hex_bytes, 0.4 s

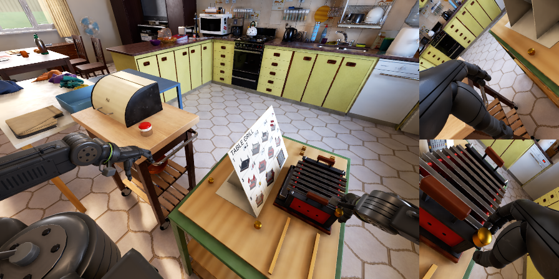R 427 527 280, 0 100 1, 59 -1 81, 36, tips 13 15 104, 20 64 105, 5 63 105, -8 34 55, -18 33 49. L -239 443 398, 7 99 8, -59 10 -80, 77, tips 13 5 104, 20 -84 105, 5 -84 105, -9 -34 55, -18 -33 50. Base. Head 36 38. Camera 657, 0 62 78, 100 0 0

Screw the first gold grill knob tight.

9098BA7F47DE8048018B08008008008008008008008008008008008008008008008078017FC8008008000C9800800800800800800800800800800800800800800800800800800800800
